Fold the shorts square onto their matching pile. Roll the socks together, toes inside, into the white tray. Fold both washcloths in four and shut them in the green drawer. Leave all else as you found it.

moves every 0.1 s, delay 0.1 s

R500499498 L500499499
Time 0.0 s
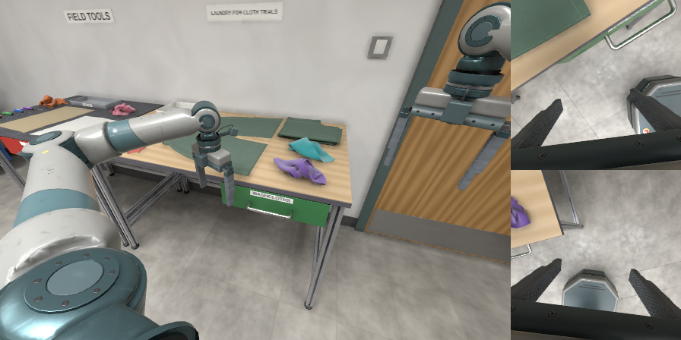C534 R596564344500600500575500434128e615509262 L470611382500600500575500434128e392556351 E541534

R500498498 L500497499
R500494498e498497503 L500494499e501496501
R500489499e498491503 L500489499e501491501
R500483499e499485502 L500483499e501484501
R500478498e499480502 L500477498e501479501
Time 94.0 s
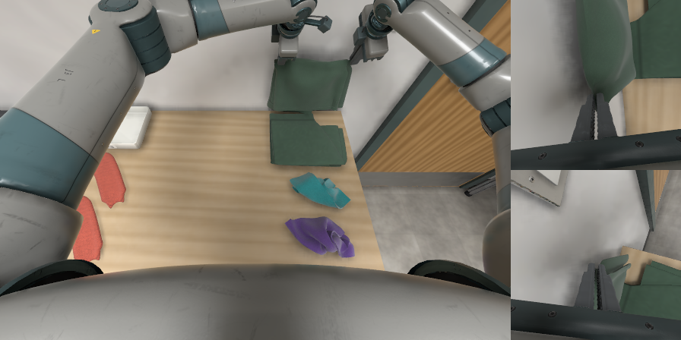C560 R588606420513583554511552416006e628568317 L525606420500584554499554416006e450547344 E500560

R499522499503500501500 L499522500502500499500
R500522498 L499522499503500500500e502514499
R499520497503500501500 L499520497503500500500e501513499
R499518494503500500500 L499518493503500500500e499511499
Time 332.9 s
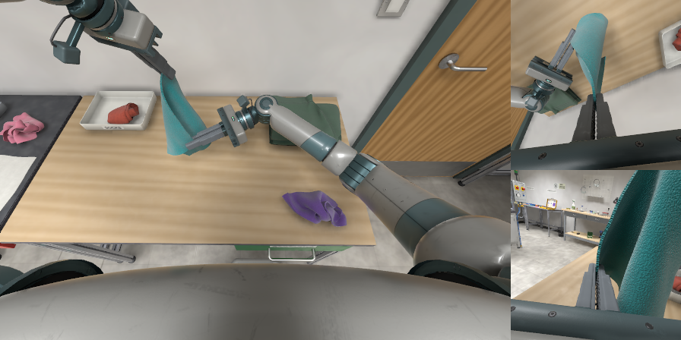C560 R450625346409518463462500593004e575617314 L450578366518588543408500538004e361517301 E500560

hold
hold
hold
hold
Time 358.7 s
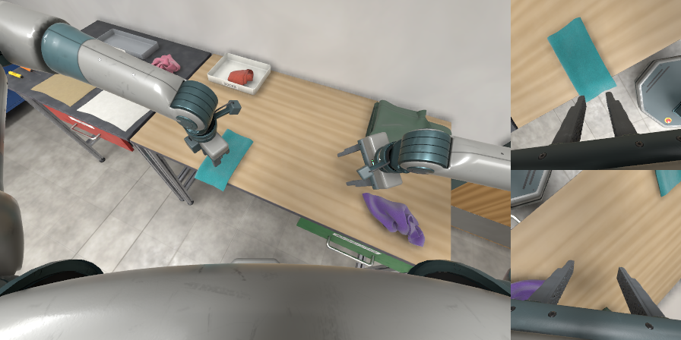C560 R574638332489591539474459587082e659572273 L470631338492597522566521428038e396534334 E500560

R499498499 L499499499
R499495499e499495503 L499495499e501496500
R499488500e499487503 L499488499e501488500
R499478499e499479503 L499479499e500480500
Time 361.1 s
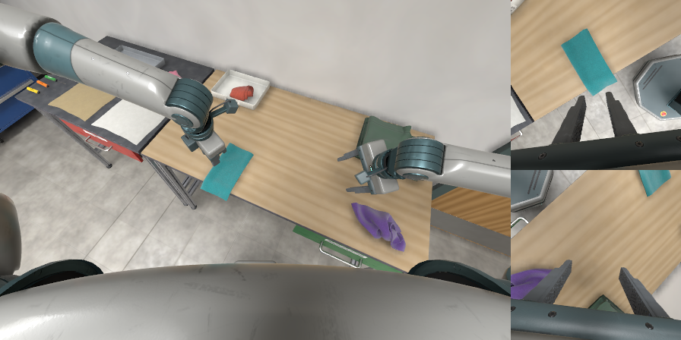C560 R577647330490592537478461590094e660573269 L469631339496598521563518425039e391534331 E500560

R520520483500508499505 L494501503498508494500
R527517477500510499500 L493502504498509493500
R534515471501512498505 L492502505498510492500
R540514466502513498500 L491502505498511492500
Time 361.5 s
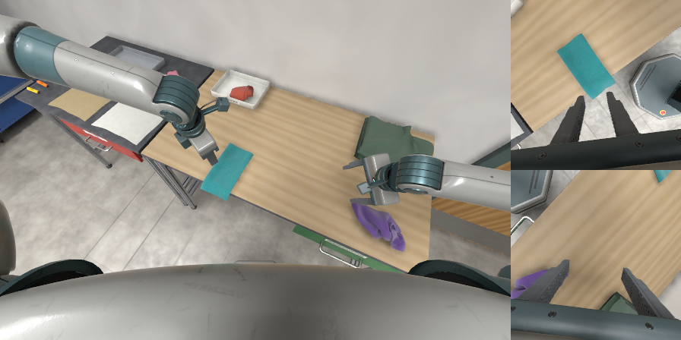C560 R584654324494592538487462592104e663571261 L467631341505598518556512418041e383536326 E500560

R543514462503514498505 L491502506499511492503
R544513460503514497500 L491502506499511492500
R543513460503514497503 L491503506499511491500
R541514462504514498500 L491503506499511491500
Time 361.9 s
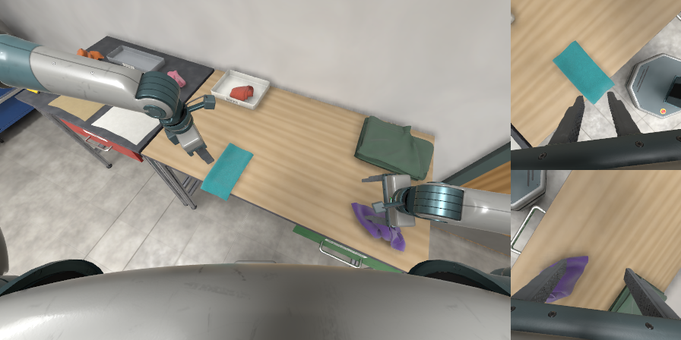C560 R599659312503591541501459591112e667563249 L464632343516598515546506411044e373538320 E500560

R537516464504513498503 L491503506500511491500
R533518466504512498500 L491502507501511491500
R529519467504511498500 L492502506501510491503
R527522467504510499500 L492502506501510491500e483504483
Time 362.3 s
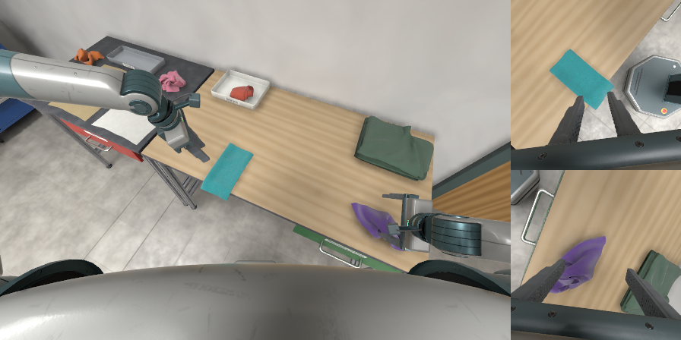C560 R612665300511589544514455588115e669557242 L461634346528595511534501406045e366540313 E500560

R527525466505510499504 L492502505501509491500
R526527465505510499500 L493502505501509492500
R524528465505510499500 L493502505501508492500
R522527467505510500500 L494501504501507493500
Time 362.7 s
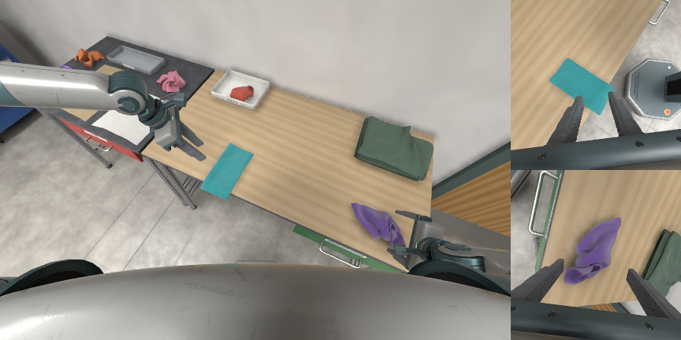C560 R621675289518586548524449583119e668559240 L459635348538592508523499403047e361542308 E500560

R520525469505509500503 L494501504501506494503
R518522472505508500500 L495501503502505495500
R515519476504506500500 L496501502502504496500
R511515482503504500500 L497500501501503497500
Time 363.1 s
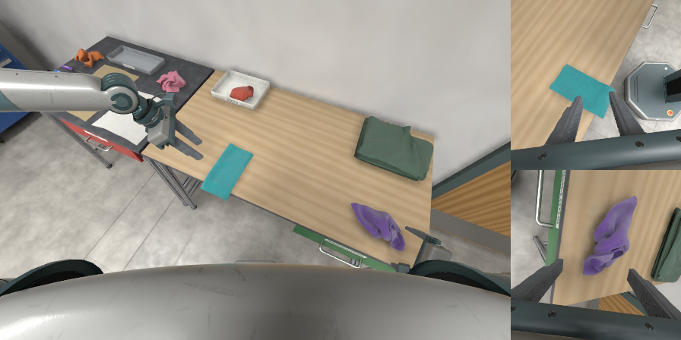C560 R628683279523583551533444577122e668564238 L457636350545589506516499401050e358544305 E500560

R507510487502503499500 L498499501501502498500
R504505493
R501502496500501500500 L499500500500501499500
L499500499
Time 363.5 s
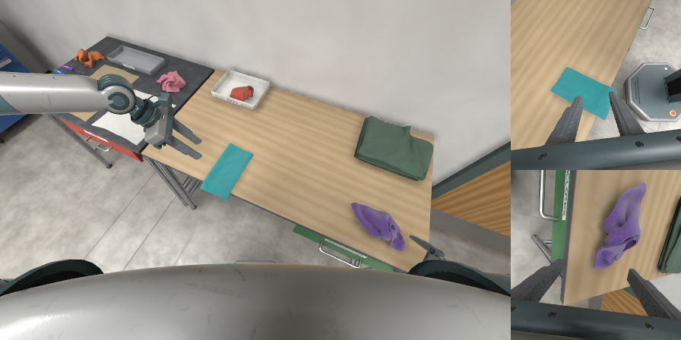C560 R631687275525582552535442574122e667566238 L457636350547588506514500401050e358545304 E500560

hold
hold
hold
R500501499
R500504499
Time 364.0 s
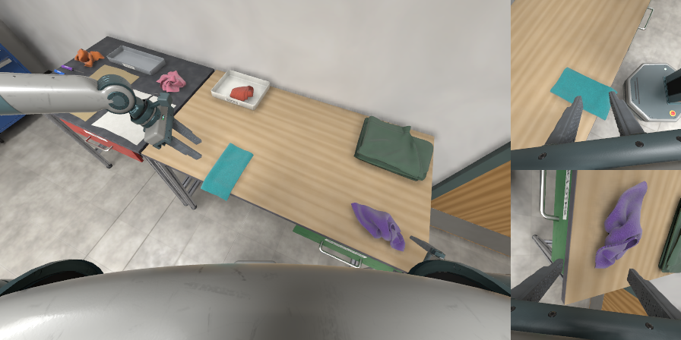C560 R631687275525582552535443574122e667566238 L457636350548588505513499401050e358545304 E500560

R501511499
R501517499
R502522499
R503524499
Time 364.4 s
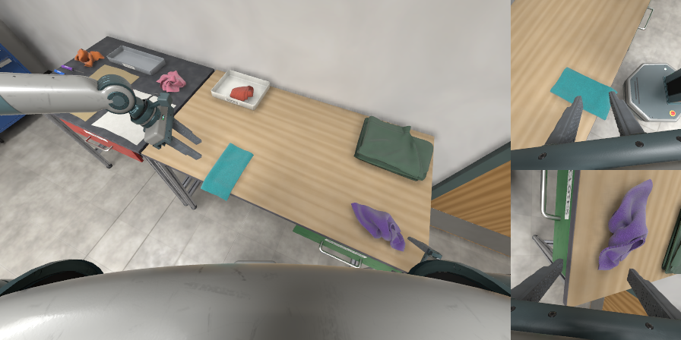C560 R631693275524582552535443574122e666570238 L457636350548588505513499401050e358545304 E500560

R502526499
R503526499e493522506
R502525499
R503522499
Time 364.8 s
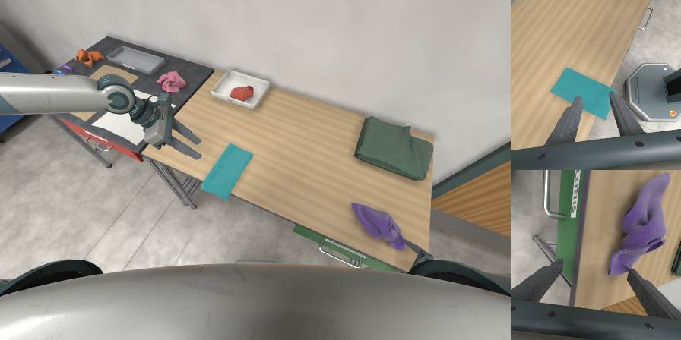C560 R632701275524582552535443574122e664577239 L457636350548588505513499401050e358545304 E500560

R502517499
R501511499
hold
hold
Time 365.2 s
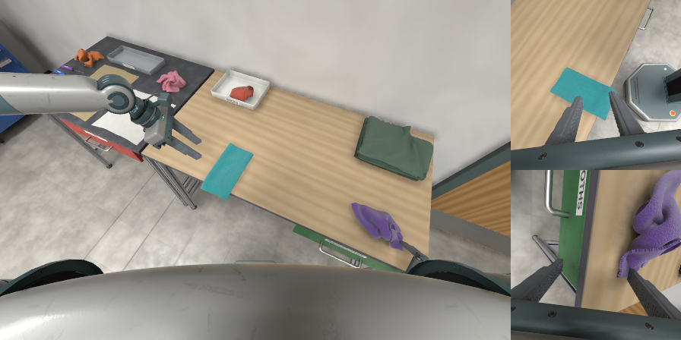C560 R633706275525582552535442574123e663581240 L457636350548588505513499401050e358545304 E500560

R499502499
R499502498500500500500
R498502497501500499500
R498503495502500499500
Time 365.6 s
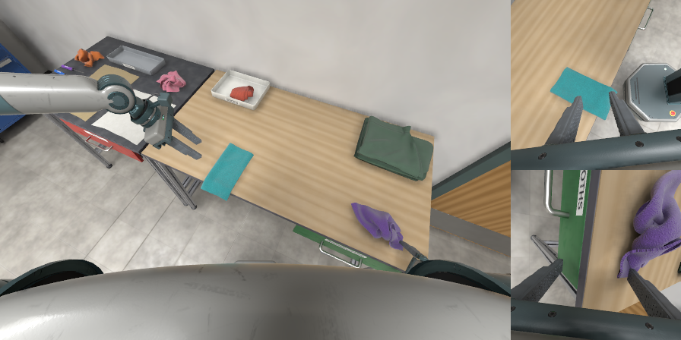C560 R633706275526580554535441573123e663582239 L457636350548588505513499401050e358545304 E500560

R497504493504500498500
R496505490506500497500
R495505489507500496500
R495505489508500496500
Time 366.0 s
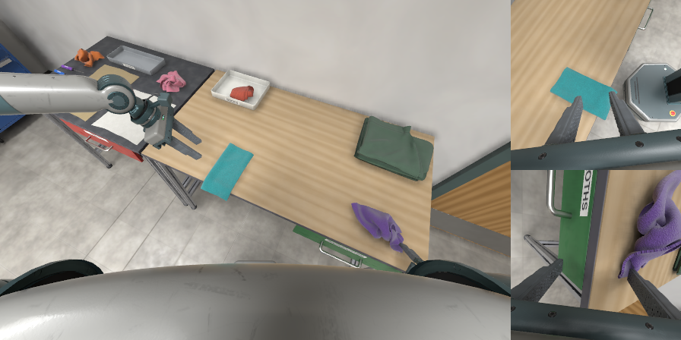C560 R632707273528575559532434568123e661587238 L457636350548588505513499401050e358545304 E500560

R495505489509500496500
R495505489509500496500
R495505489509500495500
R495505489508500495500
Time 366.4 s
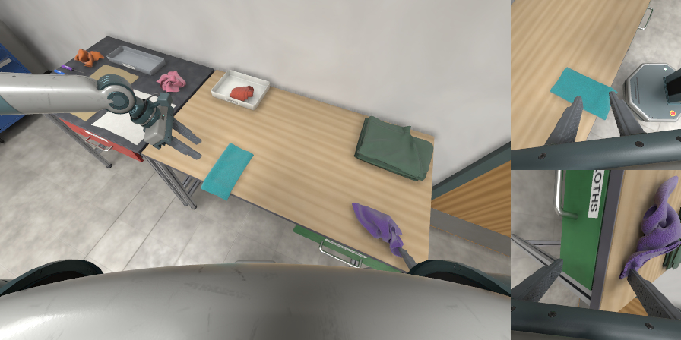C560 R630709270532566568529425560123e657595235 L457636350548588505513499401050e358545304 E500560

R495504489508500496500
R496504489509500496500
R496504489509500496500
R495504489509500496500
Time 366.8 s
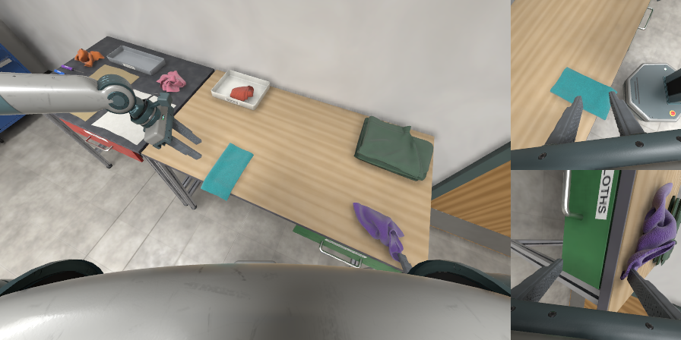C560 R629710267535556575524417551123e652603231 L457636350548588505513499401050e358545304 E500560

R496504490509500495500
R496504490509500495500
R496503490508500496500
R495503491508500496500
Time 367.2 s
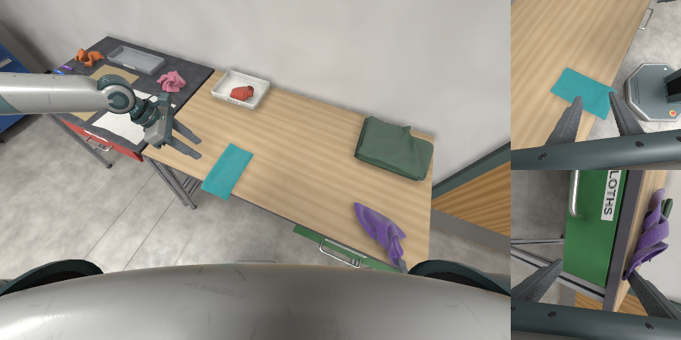C560 R628711264538544581519410540123e647610227 L457636350548588505513499401050e358545304 E500560

R496502492507501497500
R497502493505501497500
R498501494503500498500
R499501496
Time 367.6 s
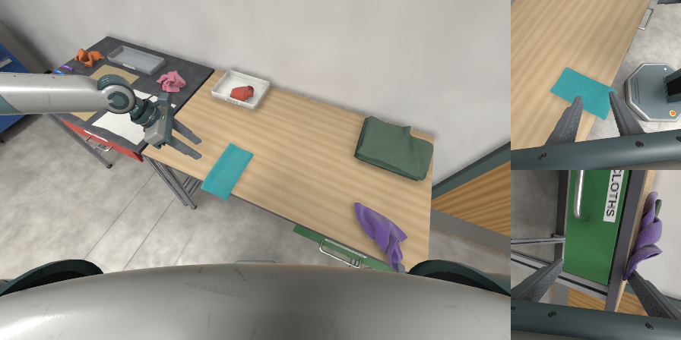C560 R627711262540538584516407534123e642615225 L457636350548588505513499401050e358545304 E500560

hold
hold
hold
R500500499500500500495
R500499499501500500482
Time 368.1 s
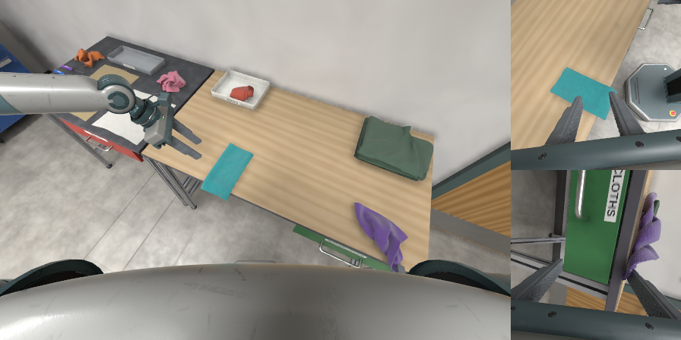C560 R627711262540537584515407533119e642615224 L457636350548588505513499401050e358545304 E500560

R500497500
R500499499500500500484e501500504
R501496501500500500500
R501498501500500500484
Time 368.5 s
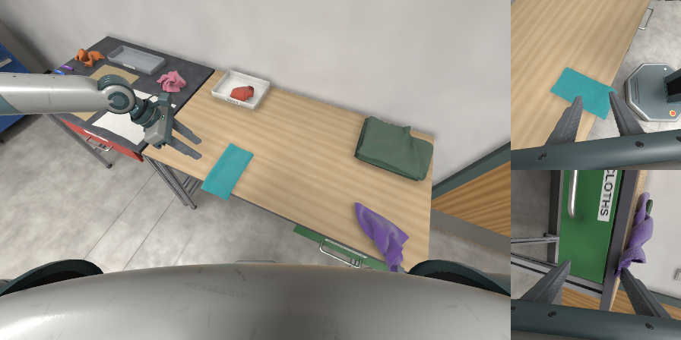C560 R627709263540533585514406530093e642616225 L457636350548588505513499401050e358545304 E500560

R501495502500500500500
R501497501500500500484
R501495503500500500500
R503493505501500499487
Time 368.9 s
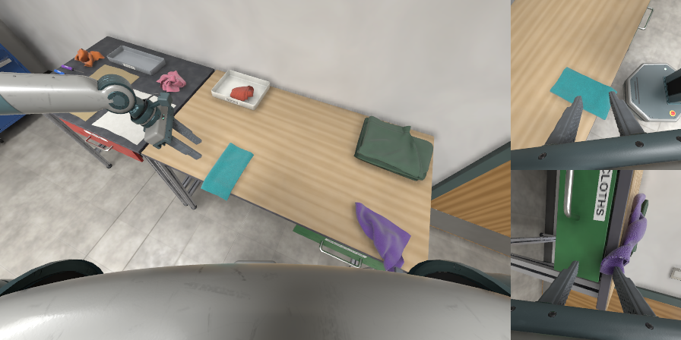C560 R627706263540531586513405528065e642615225 L457636350548588505513499401050e358545304 E500560

R502491505502500499500
R502491505502501499487
R502490505502501499500
R503490504502500499488
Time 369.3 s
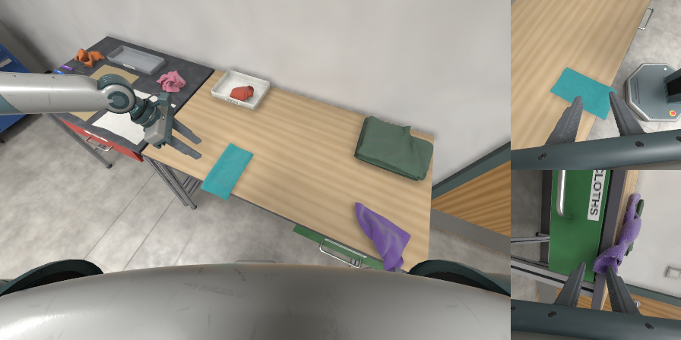C560 R627704264541528587512404525039e643615225 L457636350548588505513499401050e358545304 E500560

R503490504503500498500e503495495
R503491504503500498492e502496492
R502492503
R502494502502500499491
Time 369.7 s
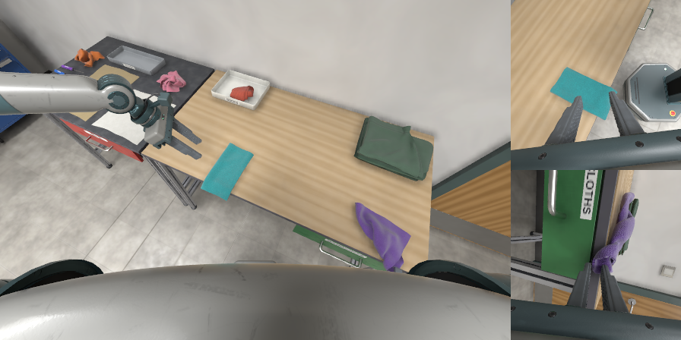C560 R627701265542525587510403523019e643614223 L457636350548588505513499401050e358545304 E500560

R501493501501500500491
R501492501501500500495e504494496
R501491501500500500495
R500492500
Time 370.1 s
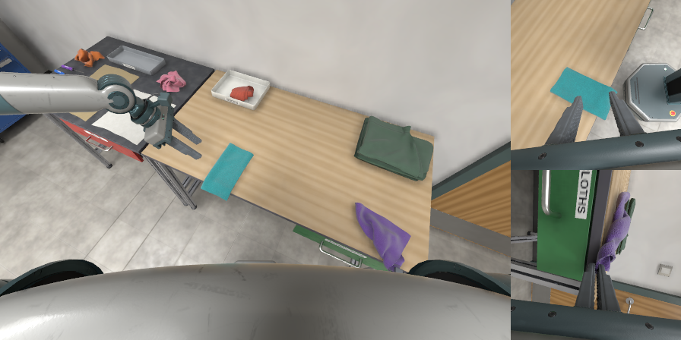C560 R628698265542524588510403522005e644612222 L457636350548588505513499401050e358545304 E500560

hold
hold
hold
hold
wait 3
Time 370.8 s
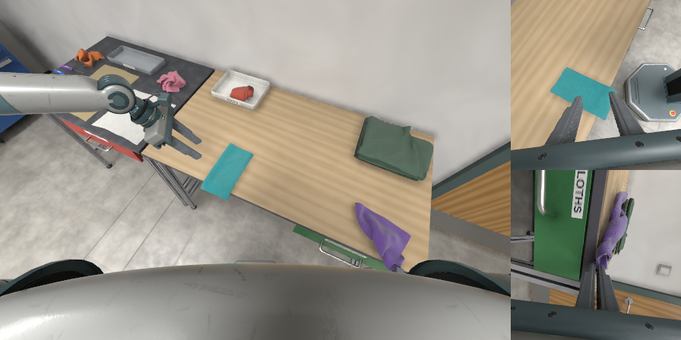C560 R627697265542524588510403522005e645611222 L457636350548588505513499401050e358545304 E500560

R501500499
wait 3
R500498500
R499496500499500501500
R499492500497500501500
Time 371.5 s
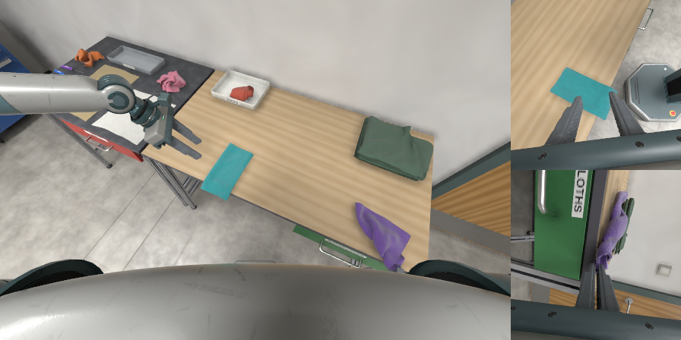C560 R628697265542525588510403522005e645611222 L457636350548588505513499401050e358545304 E500560

R498489500496500502500
R498486501495500502500
R498485501495500503500
R498484502494500503500
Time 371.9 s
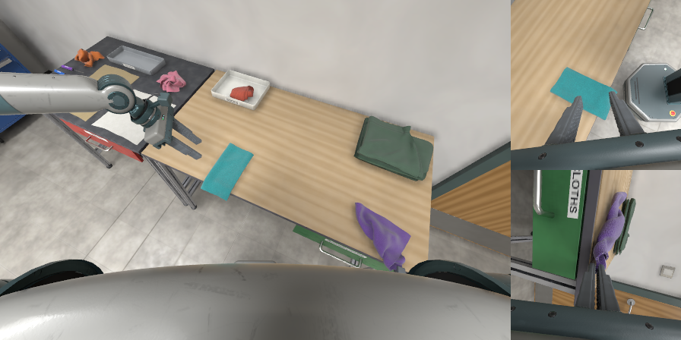C560 R627693266541530586512405527005e649606223 L457636350548588505513499401050e358545304 E500560

R498484502494500503500
R497484501494500503500
R498486501495500502500
R498489501496499502500
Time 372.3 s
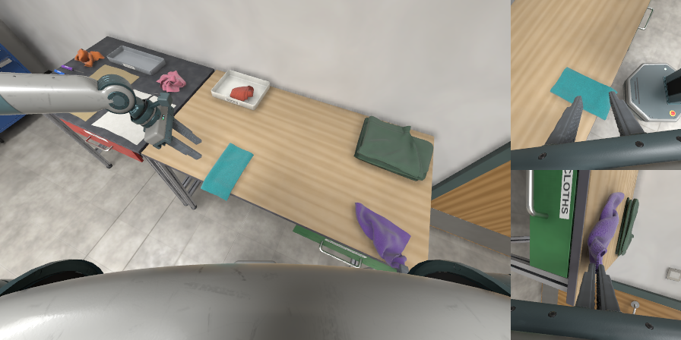C560 R626688266540538583516407534005e654599224 L457636350548588505513499401050e358545304 E500560

R499492500
hold
hold
hold
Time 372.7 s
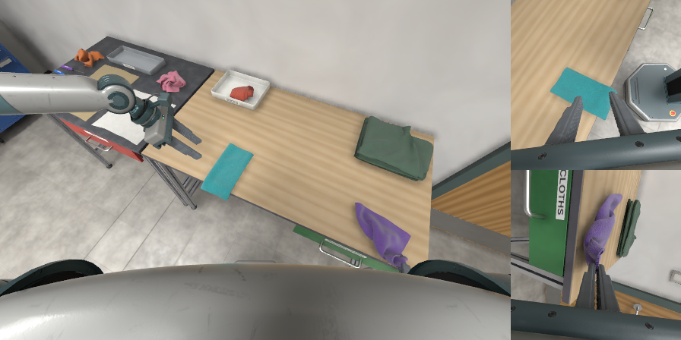C560 R626686267539540583517409537005e655596225 L457636350548588505513499401050e358545304 E500560

hold
R500498503 L501499499
R500496508499500499500 L502500499501499500500
R500492516498499497500 L504500500501499499500
R501489522497498496500 L505501500501498498500
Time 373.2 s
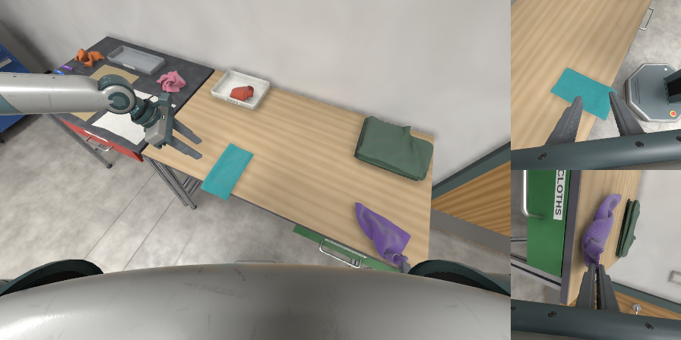C560 R626685269539541582516409538005e656596226 L457636350548587506514500401050e358545304 E500560

R501486530496497495500 L508502501501498497500
R501483536495496494500 L510503501502497497500
R501481542495495492500 L512503502503497496500
R501478546494494491500 L514503502503496496500
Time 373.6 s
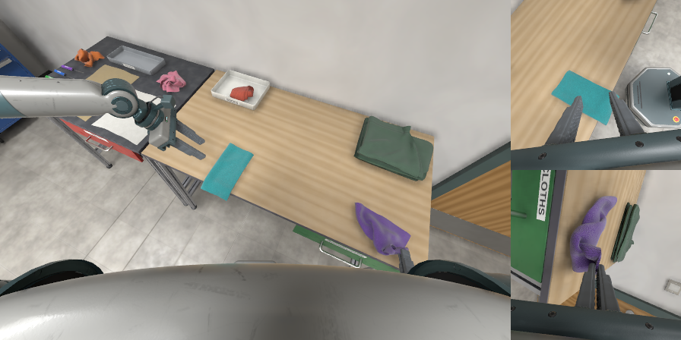C560 R627679283539543582506410544004e659590231 L461637351551585510517501402050e358547305 E500560

R500477549494494491500 L516504502503495495500e503506504
R499475551494494490500 L518504502503495494500e504506505
R498474551493494490500 L519505502503495494500
R496473550493493490500 L520506503504495494500
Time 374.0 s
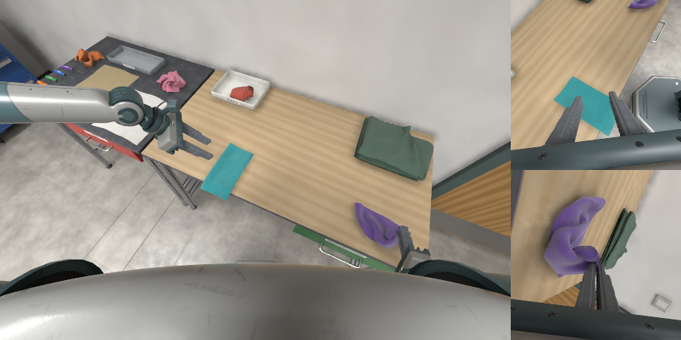C560 R627672298539544581494414550004e662584237 L466639352555582515522503403050e360550306 E500560

R495474547493493490500e505485520 L522507503504494493500
R493474544493493490500 L523506504504493492500
R491474542494492489500 L524506504504493492500
R489472542495491488500 L525506504505493492503
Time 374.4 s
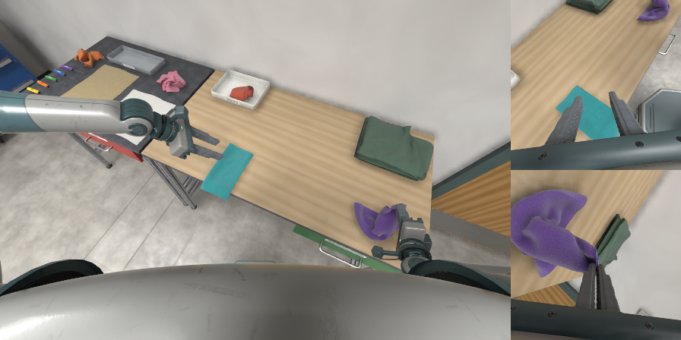C560 R625663314538547580480420557004e664579243 L474641354560576523530505405050e361557307 E500560

R485471543496490488500 L526507504505493492500
R483469545496489487500 L526508504505493492500
R480467547495488486500 L527508504505492491500
R478466548495487485500 L528508505505492491500
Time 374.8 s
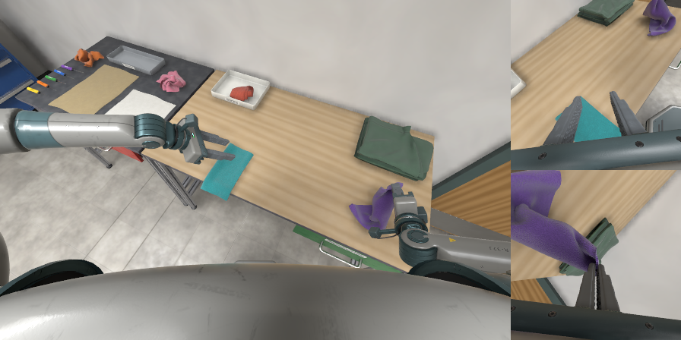C560 R620653330535546582461428557004e664578248 L484644355565569532538507408053e364570307 E500560

R476464548495486485500 L528508505506492491500
R475464548495486484500 L528508505506492491500
R473464546495486484500 L528508505506492491500
R471465544495486484500e492503532 L528508505506491491500
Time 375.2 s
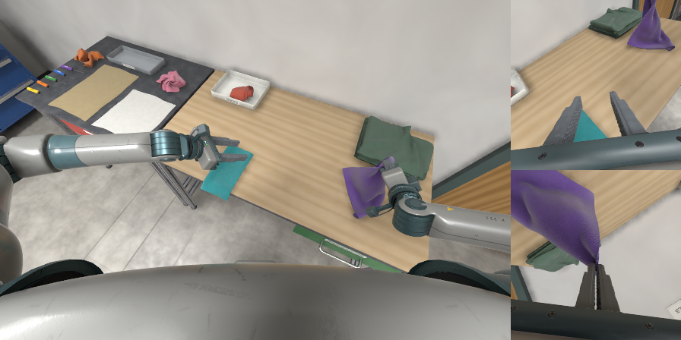C560 R612642346530546584440441554004e662579255 L494647357568560541547508412053e369588303 E500560

R470467540495487485500 L527508505505491491500
R468468536495487486500 L527508505505492491500
R468471530496488487500 L527508505505492491500
R467473525496489488500 L527508505506492491500
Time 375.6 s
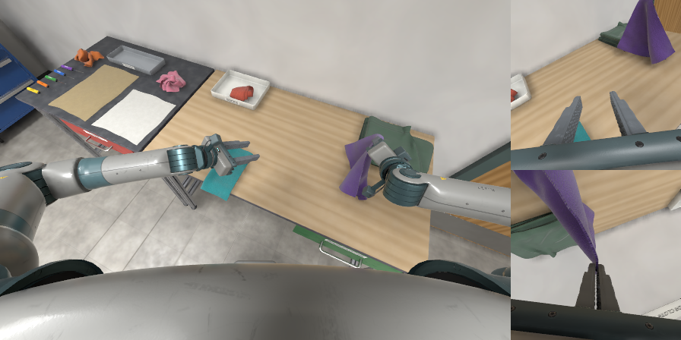C560 R602631359525547585423456547004e659580266 L503650359570551551556507417053e377605297 E500560

R466476520498491488500 L527507504506492491500
R465478518499492488500 L525507504505492492500e531543478
R463480517500492488500 L524507504505492492500e531540478
R461480517501492488500 L523507504504493492503e532538477
